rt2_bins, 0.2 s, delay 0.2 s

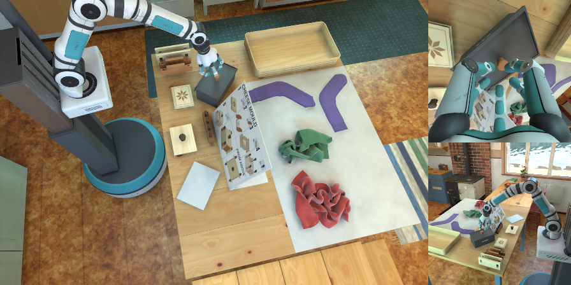R 670 -53 178, 25 -4 -97, 67 -72 20, 40, tips 0 -28 147, 27 -8 146, 16 23 147, -17 22 147, -27 -9 147. Base. Camera 397 -846 1252, 14 36 -92, 95 -32 2

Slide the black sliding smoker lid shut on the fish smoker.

0 124 128 133 128 117 128 190 128 128 128 128 128 128 128 128 128 128 128 128 128 128 128 128 128 128
